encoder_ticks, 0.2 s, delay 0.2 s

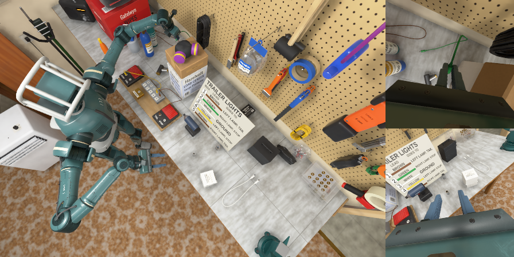R joints 131 63 -118 131 -118 50 65, 490 -179 295, 78 28 -56, 33 -95 -3, 40. L joints 114 83 -87 81 -108 100 49, 419 628 296, 24 28 -93, 83 -55 5, 11. Torso joints 508. Base. Camera 665 -312 1274, -5 32 -95, 99 15 0
3534,2761,709,3538,702,2616,2785,40,3342,2997,1056,2964,825,3191,2602,11,508,0,0,2048

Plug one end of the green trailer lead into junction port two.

3534,2761,709,3538,703,2616,2785,40,3435,2995,1110,3137,623,3265,2716,0,508,0,0,2048
